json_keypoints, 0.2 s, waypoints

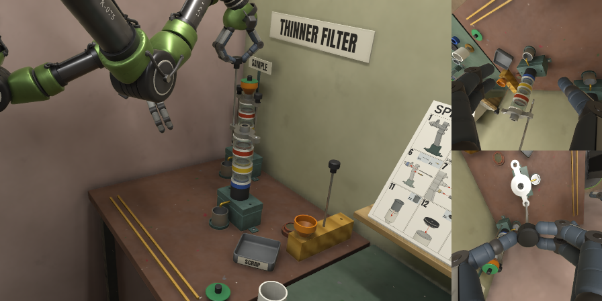R 618 27 456, -1 0 -100, -99 17 1, 21, tips 0 -19 129, 12 19 130, -12 19 130. L 445 100 288, 23 -40 -89, 47 84 -26, 90, tips 0 54 146, 12 -53 147, -12 -53 147. Base. Camera -16 -846 695, 52 74 -42, 83 -55 5
{"right": {"points": [618.7, 27.1, 575.9, 638.1, 23.5, 455.8, 597.7, 30.4, 456.1], "thumb": [0.0, -19.1, 129.3], "index": [11.5, 19.2, 130.5], "middle": [-11.5, 18.6, 130.2]}, "left": {"points": [417.8, 148.2, 395.1, 470.9, 146.6, 274.2, 418.8, 53.8, 302.8], "thumb": [0.0, 54.3, 145.8], "index": [11.5, -52.8, 146.7], "middle": [-11.5, -53.0, 146.7]}, "base": [0.0, 0.0, 0.000]}

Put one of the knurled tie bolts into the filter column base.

{"right": {"points": [621.6, 26.3, 502.3, 631.3, 20.7, 382.1, 608.3, 33.2, 382.5], "thumb": [0.0, -17.1, 128.4], "index": [11.5, 18.1, 130.5], "middle": [-11.5, 17.5, 129.6]}, "left": {"points": [417.9, 148.8, 394.3, 470.9, 147.0, 273.5, 419.0, 54.6, 302.0], "thumb": [0.0, 53.7, 145.6], "index": [11.5, -53.0, 147.0], "middle": [-11.5, -53.0, 146.9]}, "base": [-0.3, 0.0, 0.000]}
